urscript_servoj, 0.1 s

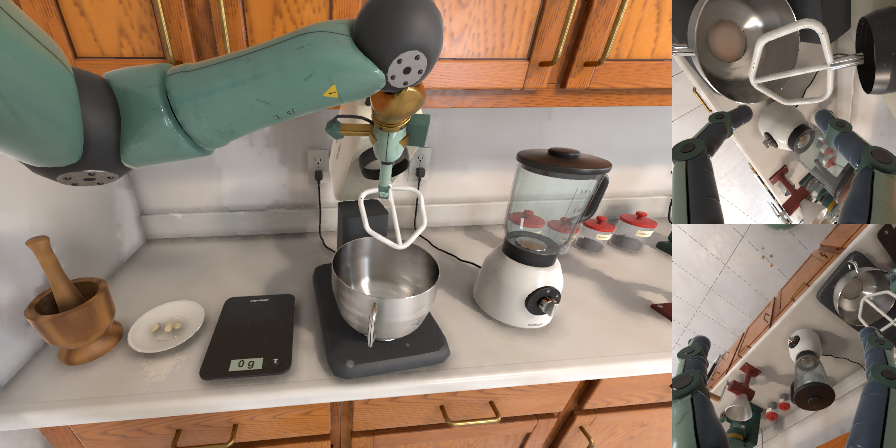R joints 126 16 -96 83 123 -98 -22, 359 5 642, 0 0 -100, 0 100 0, 83, tips 0 -50 96, 0 49 97. L joints 35 49 -41 119 -156 96 68, 416 240 391, 54 29 -79, 72 32 61, 36, tips 0 24 97, 0 -23 97. Torso joints 742. Camera 100 60 505, 68 57 -46, 64 -77 0
servoj([2.1912, 0.2740, -1.6779, 1.4460, 2.1539, -1.7095, -0.3886]) # right
rq_move(0) # right
set_thumb([0.000, -0.050, 0.096]) # right
set_index([0.000, 0.049, 0.097]) # right
servoj([0.6136, 0.8615, -0.7157, 2.0806, -2.7194, 1.6821, 1.1908]) # left
rq_move(145) # left
set_thumb([0.000, 0.024, 0.097]) # left
set_index([0.000, -0.023, 0.097]) # left
set_torso([0.742])

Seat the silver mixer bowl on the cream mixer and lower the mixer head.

servoj([2.1908, 0.2742, -1.6781, 1.4479, 2.1536, -1.7082, -0.3873]) # right
servoj([0.8595, 0.8361, -0.8386, 2.0114, -2.6695, 1.8221, 1.3139]) # left
rq_move(146) # left
set_thumb([0.000, 0.023, 0.096]) # left
